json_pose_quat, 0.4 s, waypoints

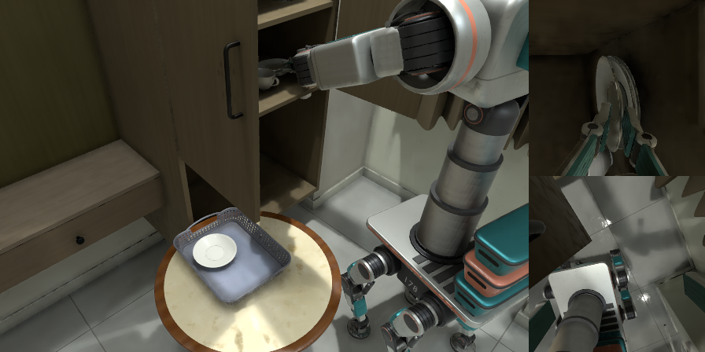R 329 -218 1110, 0 0 -100, 0 -100 0, 144. L 838 122 893, 90 7 -44, -44 17 -88, 15. Camera -497 954 1588, 68 -37 -63, -48 -88 0
{"right": {"position": [0.329, -0.218, 1.110], "rotation": [0.000, -1.000, 0.000, 0.001], "gripper": 0.144}, "left": {"position": [0.838, 0.122, 0.893], "rotation": [0.422, -0.561, 0.636, -0.320], "gripper": 0.015}}

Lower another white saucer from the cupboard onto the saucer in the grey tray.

{"right": {"position": [0.330, -0.218, 1.109]}, "left": {"position": [0.842, 0.118, 0.892], "rotation": [0.489, -0.612, 0.578, -0.229]}}
